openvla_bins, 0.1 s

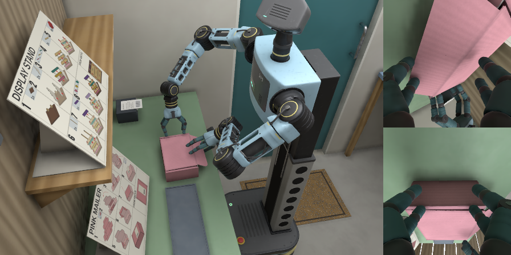R -85 18 1645, 8 90 43, 98 -15 12, 72, tips 19 -44 131, 19 44 131, -19 44 131, -19 -44 131. L 27 96 1562, -69 46 56, -62 2 -78, 92, tips 19 53 131, 19 -55 131, -19 -53 131, -19 54 131. Base. Camera 2068, -2 -71 -70

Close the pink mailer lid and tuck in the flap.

128 128 128 128 128 128 164 128 128 128 128 128 128 128 128 128 128 128 128 123 124 123 129 131 130 208 128 128 128 128 128 128 128 128 128 128 128 128 128 128 128
